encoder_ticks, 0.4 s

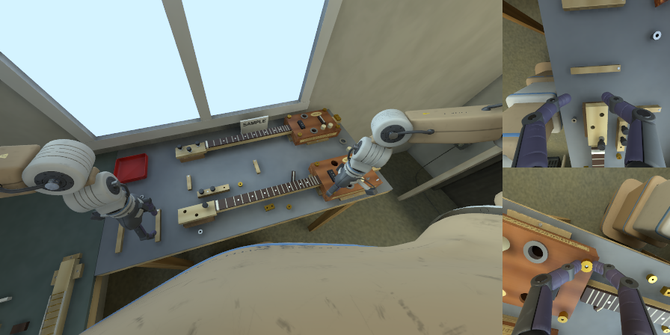R joints 76 65 -109 117 -64 -19 28, 264 -387 65, 0 0 -100, -35 94 0, 12, tips 0 -14 145, 0 15 146. L joints 88 37 -114 120 -68 -14 -9, 296 249 102, 0 0 -100, 100 0 0, 47, tips 0 32 146, 0 -32 146. Torso joints 651. Base. Head -14 57. Camera 83 -19 647, 52 -13 -84, -25 -97 0
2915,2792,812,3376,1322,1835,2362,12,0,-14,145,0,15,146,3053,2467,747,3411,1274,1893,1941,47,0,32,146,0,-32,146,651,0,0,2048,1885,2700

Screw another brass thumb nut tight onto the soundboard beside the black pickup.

2895,2796,838,3376,1313,1833,2708,0,0,8,134,0,-17,128,3052,2467,746,3410,1274,1893,1940,47,0,32,145,0,-32,146,651,0,0,2048,1886,2700
